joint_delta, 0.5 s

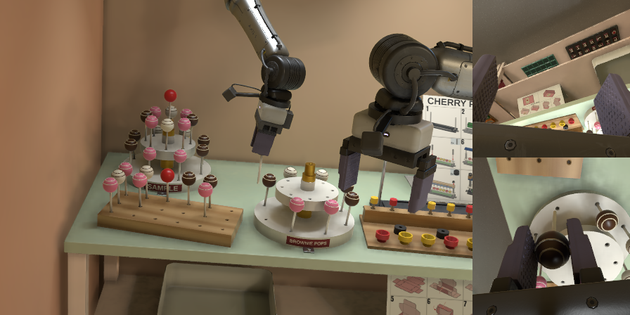R joints -4 69 -68 121 9 -60 -54, 159 -369 208, 13 -15 -98, -77 -64 -1, 31. L joints 49 18 -58 80 49 -96 48, 561 100 366, 0 0 -100, 0 -100 0, 94. Torso joints 745. Base. Camera 1417 456 724, -77 -54 -34, -60 80 8

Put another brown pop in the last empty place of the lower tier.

R488392473355420551481499
